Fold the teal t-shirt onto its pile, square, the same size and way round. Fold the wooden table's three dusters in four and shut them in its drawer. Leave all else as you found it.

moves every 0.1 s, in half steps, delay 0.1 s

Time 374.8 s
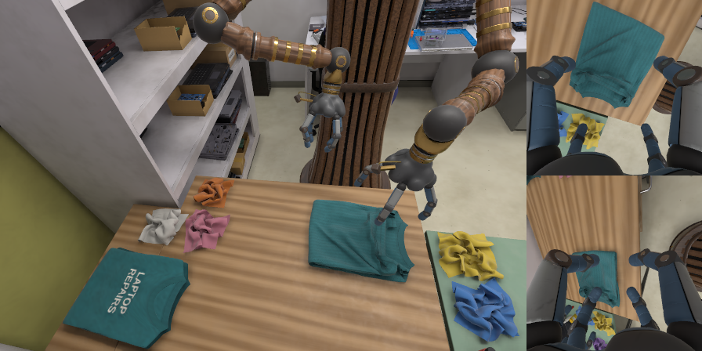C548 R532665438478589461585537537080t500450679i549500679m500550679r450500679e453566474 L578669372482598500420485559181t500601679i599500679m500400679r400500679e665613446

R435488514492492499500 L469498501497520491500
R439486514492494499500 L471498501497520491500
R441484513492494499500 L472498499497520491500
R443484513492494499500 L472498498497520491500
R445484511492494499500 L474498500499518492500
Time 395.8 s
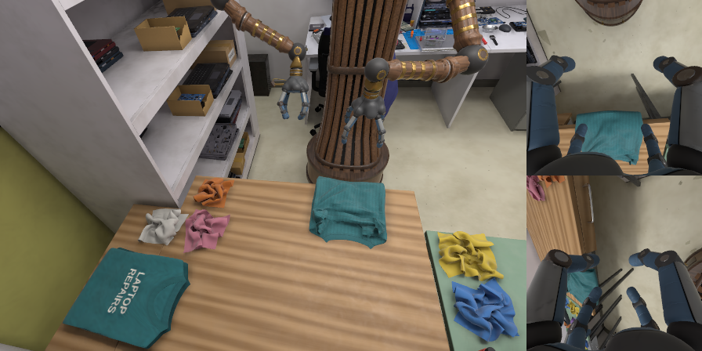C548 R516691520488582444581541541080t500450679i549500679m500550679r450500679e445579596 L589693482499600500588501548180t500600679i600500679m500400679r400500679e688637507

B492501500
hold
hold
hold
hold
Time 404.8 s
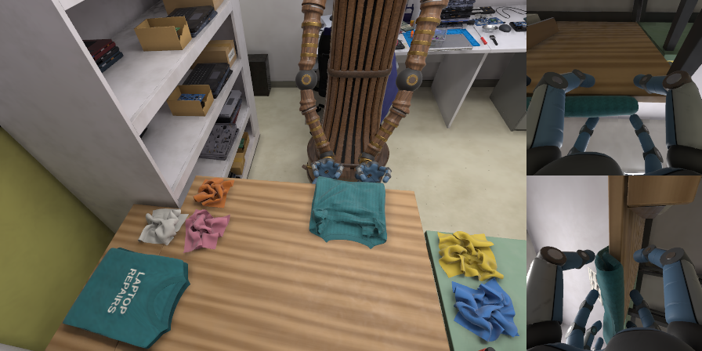C548 R545731442481465408564567462100t500440679i560500679m500560679r440500679e535669560 L593731432481466408564567462100t500560679i559500678m500441679r440500679e651670538

hold
hold
hold
R500494502502500500500t500503500i497500500m500498500r503500500 L502494502502500500500t500497500i498500500m500502500r502500500
R501494504504500499500t500505500i495500500m500495500r505500500 L502492502t500495500i496500500m500505500r505500500
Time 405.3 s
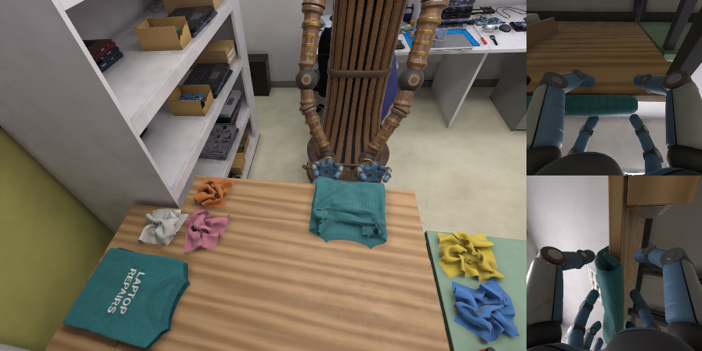C548 R545731442481466408564567462100t500440679i560500679m500560679r440500679e535669560 L593731432481466408564567462100t500560679i559500678m500441679r440500679e652671538

R499492504t500505500i495500500 L502492502502500498500t500495500i496500500
R499492504504500499500t500506500i495500500m500495500r505500500 L501494504504500499500t500495500i496500500m500505500r505500500
R502492502t500506500i495500500m500495500r505500500 L501494504504500499500t500495500i496500500m500505500r505500500
R501494504504500501500t500506500i495500500m500495500r505500500 L501492504504500499500t500495500i496500500m500504500r505500500
R501494504504500499500t500506500i495500500m500496500r505500500 L502492502504500499500t500495500i496500500m500504500r505500500
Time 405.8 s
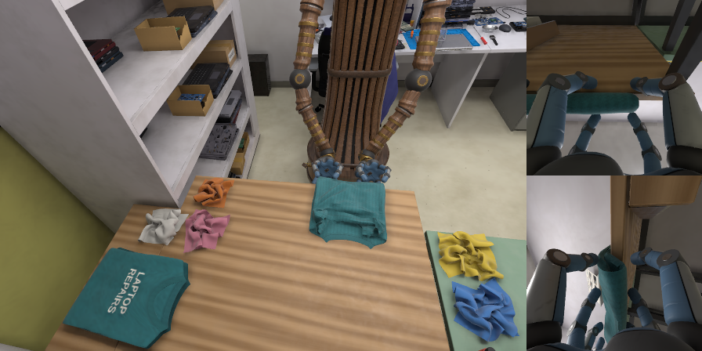C548 R545730442480470407565567464084t500449679i552500679m500553679r448500679e528669562 L593730432481470407565567465084t500552679i554500678m500448679r447500679e661672538

R499492504504500499500t500506500i495500500m500496500r505500500 L502492502504500499500t500495500i496500500m500504500r504500500
R502490502506498499500t500506500i495500500m500496500r505500500 L501492504504502499500t500495500i496500500m500504500r504500500
R500490502506498499500t500506500i495500500m500496500r505500500 L503490505506502499500t500495500i496500500m500504500r504500500
R499490504504500501500t500506500i495500500m500496500r505500500 L502490502506500499500t500495500i496500500m500504500r504500500
R501492504504500499500t500506500i495500500m500496500r505500500 L502492502504500499500t500495500i496500500m500504500r504500500
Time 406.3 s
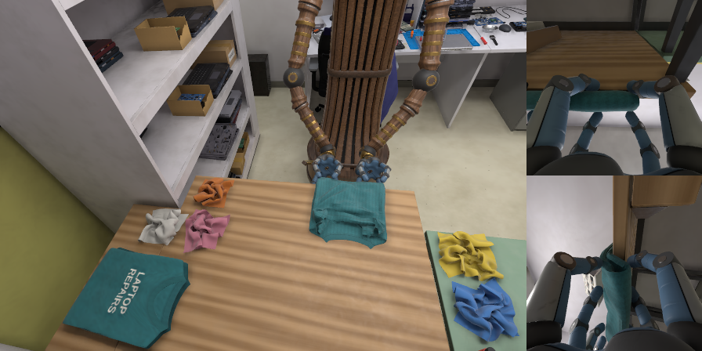C548 R545729443480475405566568468069t500459679i545500679m500547679r455500679e520667565 L593728432480475405565569469070t500544679i548500678m500453679r454500679e670673539

R501492504506500499500t500506500i495500500m500496500r505500500 L501494504504500499500t500495500i496500500m500504500r504500500
R501492504506500499500t500506500i495500500m500496500r505500500 L501492504504500499500t500495500i496500500m500504500r504500500
R502492502504500499500t500506500i495500500m500496500r505500500 L502490502504500501500t500495500i496500500m500504500r504500500
R502490502504500499500t500506500i495500500m500496500r505500500 L504490503506502499500t500495500i496500500m500504500r504500500
R500492502506500499500t500506500i495500500m500496500r505500500 L502492502506502499500t500495500i496500500m500504500r504500500
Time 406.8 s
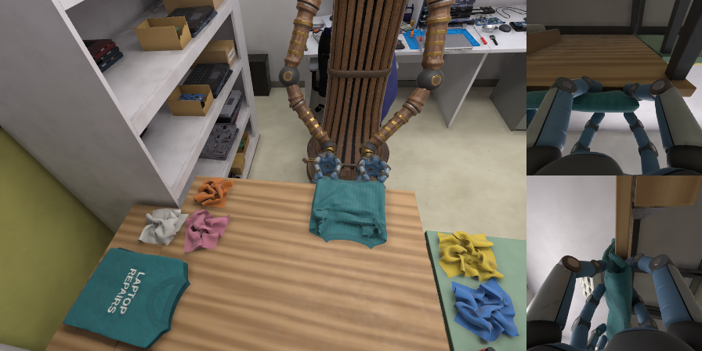C548 R545727443479480404566569471054t500468679i538500679m500541679r462500679e515666567 L593727433480480404566570472057t500536679i542500678m500459679r460500679e676674541

R500492502t500506500i494500500m500496500r505500500 L502492502504500499500t500495500i496500500m500504500r504500500
R502492502504498499500t500506500i494500500m500496500r505500500 L500494502504500499500t500495500i496500500m500504500r504500500
R502492502506500499500t500506499i494500499m500496500r505500500 L502492502t500495500i496500500m500504500r505500500
R502492502t500506499i494500499m500495500r505500500 L502492502504500499500t500495500i496500500m500504500r505500500
R502494502504500499500t500506500i495500500m500495500r505500500 L502492502t500495500i496500500m500504500r505500500
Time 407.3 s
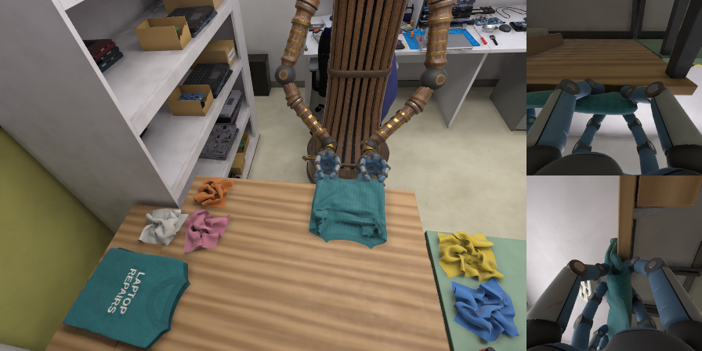C548 R545726443479486403567570475039t500477679i530500679m500535679r470500679e510665569 L593726433480485403567570475043t500528679i536500678m500465679r466500679e681675543

R500494502t500505500i495500500m500495500r505500500 L502494502502500500500t500495500i496500500m500504500r505500500
R502494502502500500500t500505500i495500500m500495500r505500500 L502496502504500501500t500495500i496500500m500504500r505500500
Rt500506500i494500500m500495500r506500500 Lt500495500i496500500m500505500r505500500
Rt500506500i494500500m500495500r506500500 Lt500495500i496500500m500505500r505500500
Rt500507499i494500499m500495499r506500499 Lt500495500i496500500m500505500r506500500
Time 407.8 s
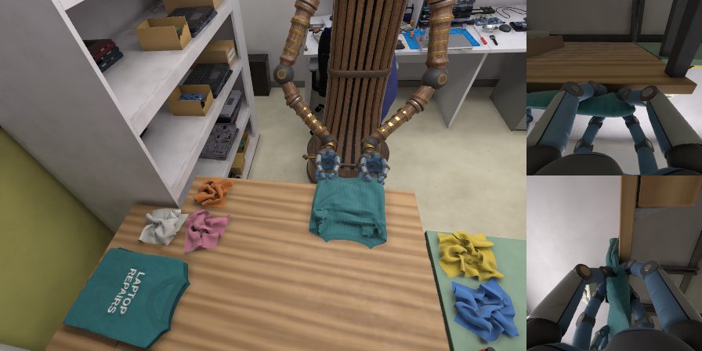C548 R545725443479488403567570477025t500485680i524500680m500529679r477500679e508664570 L593725433480488403567570477029t500520679i531500679m500471679r472500679e683675544

Rt500507499i493500499m500494500r506500500 Lt500495500i495500500m500505500r506500500
Rt500508499i492499499m500494500r506500500 Lt500494500i495500500m500505500r506500500
Rt500503498m500493499r506500499 Lt500494500i495500500m500505500r507500499
Ri496498498m500491499r508500499 Lt500494500i495500500m500506500r507500499
Rm500491498r509500498 Lt500493499i495500500m500506500r508501499
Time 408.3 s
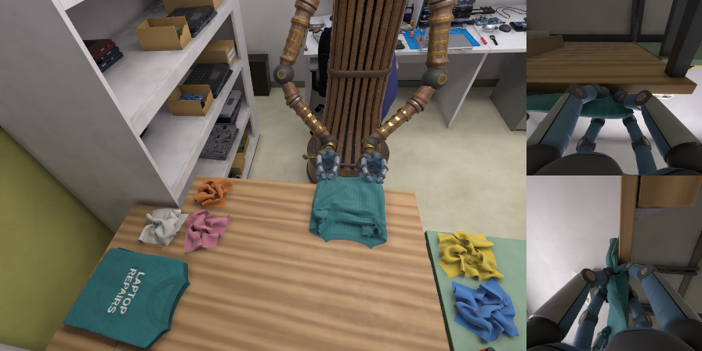C548 R545725443479488403567570477018t500487681i521502682m500525681r482500680e508664570 L593725433480488403567570477016t500513680i525500679m500477680r479499680e683675544

Rm500491498r509500498 Lt500492499i494500500m500507499r508501499
Rt500507497i489499495m500490495r509500495 Lt500497498i494500499m500508498r505502498
Rt500515492i478499489m500480489r520500488 Li493500499m500509498
Rt500522486i468499481m499470481r530500479 Li492500499m500504498
Rt500523485i467499478m499468479r533500477
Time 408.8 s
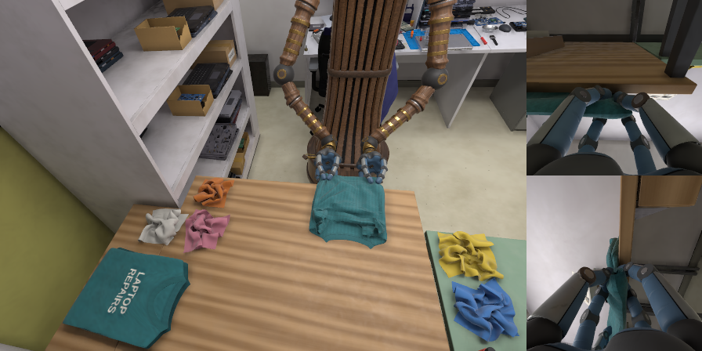C548 R545725443479488403567570477012t500489680i519502680m501520680r485500681e508664570 L593725433480488403567570477011t500512681i520500681m500481681r479499681e683675544

Ri468498479m499470480 L502498502t500495498i495500497m500506497r507501497
Lt500488494i485500491m500517492r518501491
Lt500481488i475500484m501528484r528501483
R500498502 Lt500477484i469499479m501533478r534502477
L502500500t500477485r533502478
Lt500478486m501532479
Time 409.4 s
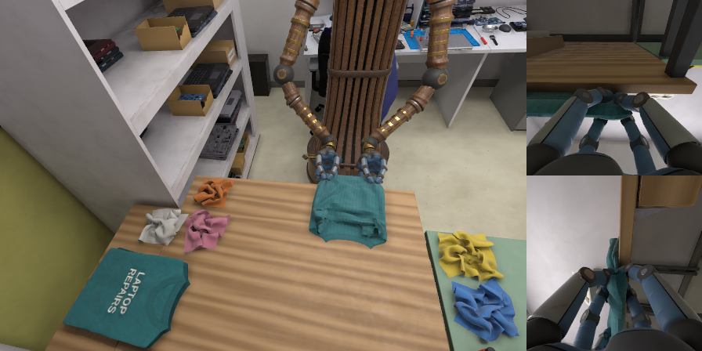C548 R545725443479488403567570477010t500490679i518503680m501519679r486501680e508664570 L593725433480488403567570477007t500510679i516501679m499483679r482497680e683675544

Li472499481r532503479
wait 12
R500496500502500500500 L502496502
R500490500508500499500 L502492502507500497500
R500484500513500496500 L500484500515500496500
R500478500517500497500 L500476500517500497500
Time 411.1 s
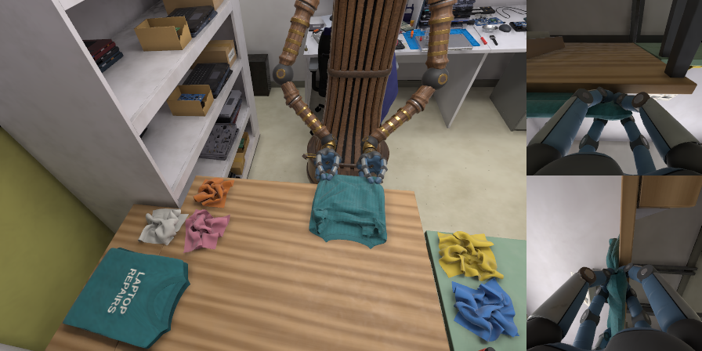C548 R545724443479491403567571479010t500490679i518503680m501518679r486501680e506664571 L593725433480490403568570479007t500510679i516501679m499484679r482497680e685676545

R498476500519498497500 L500474500519500497500
R496472497521498495500 L500472498521500495500
R498472498523500496500 L500472498521500495500
R498470498523500496500 L500470498523500496500
R499468496523500496500 L500468498525500496500
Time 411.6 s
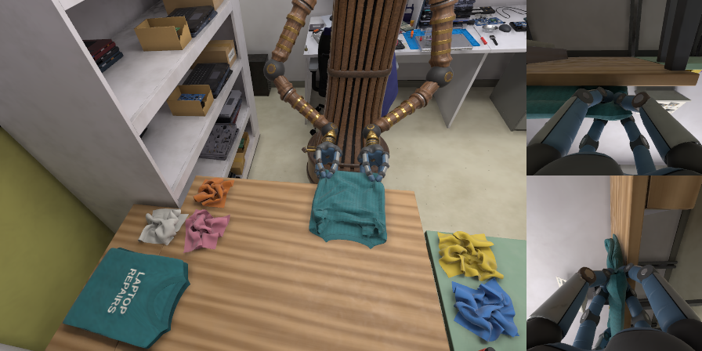C548 R544719442479510403571570492010t500490679i518503679m501518679r486501680e495659574 L593719432480510402571570492007t500510679i516501679m498484679r482497680e692677550

R497466493525500496500 L501466496525500496500
R499466494527500494500 L501466494525500494500
R499466494527500494500 L499466494527502494500
R499466494527498494500 L499466494527500494500
R499464492527500494500 L501466492527500494500
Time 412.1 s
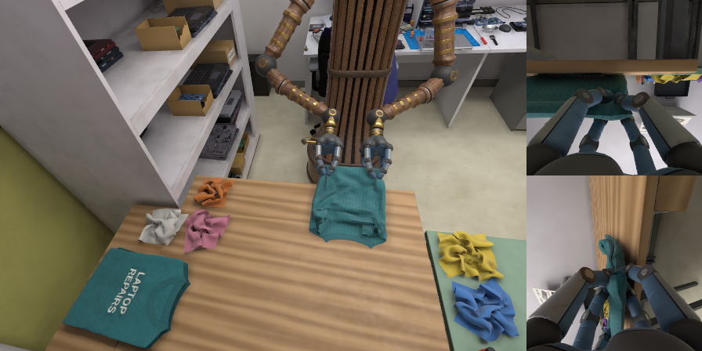C548 R544711441480534408574566509009t500490679i518504679m502518679r486501680e486650572 L592711431481534408574566509007t500510679i516501679m498484679r482497680e696675548

R497464491527500494500 L499464492527500494500
R497464491527500494500 L500464490527500496500e500466437
R498464489527500494500 L500466490527500496500
R500466490527500496500 L500466490527500494500
R500468490527500496500 L500468490525500494500
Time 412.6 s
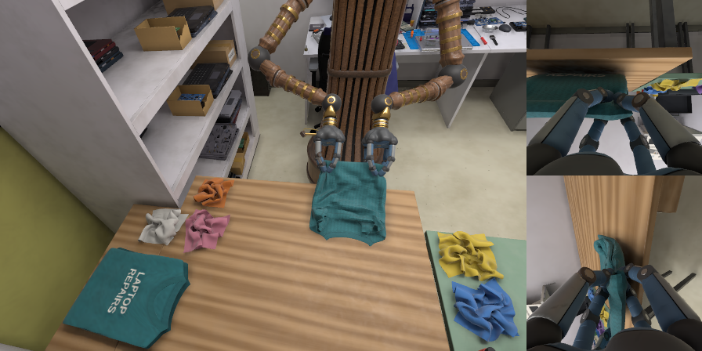C548 R543703438484558420578558525009t500490679i518504679m502518679r486501680e479636562 L592703428483557420578558525006t500510680i515501679m498484679r483497680e696668533

R498468489525500496500 L500466490523500496500
R498468489523500496500 L500468490523500496500
R497470491523500496500 L500470490523500496500
R499472492521500495500 L502474490521500495500
R500476490519500497500 L502476490519500497500
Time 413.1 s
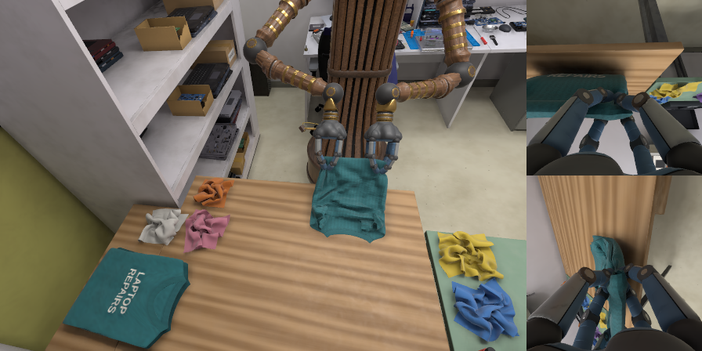C548 R543695436486575435580547538009t500490679i518504679m502518679r486501680e477622552 L591695426486575435580547537006t500510680i515501678m498484679r483497680e692658519

R499478492517500497500e507464469 L501478492514498498500
R501484496e503476480 L501486496509500497500
hold
hold
hold
